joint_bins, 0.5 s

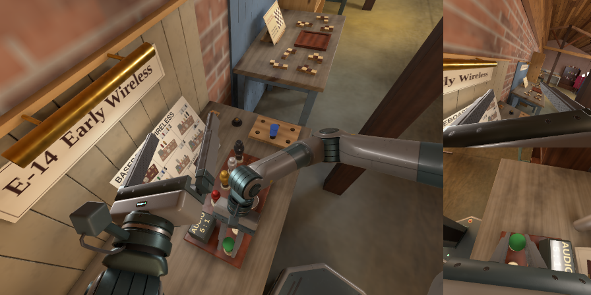R joints 52 18 -66 103 -109 79 -29, 508 91 86, -11 50 -86, 98 21 0, 36. L joints 69 47 -52 125 61 -34 -130, 633 37 517, 54 -84 -7, -76 -52 40, 128. Torso joints 830. Base. Camera 405 170 800, 41 -43 -81, -78 -62 -7

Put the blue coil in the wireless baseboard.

128 128 128 127 128 128 128 106 128 128 128 127 128 128 127 255 128 128 128 128
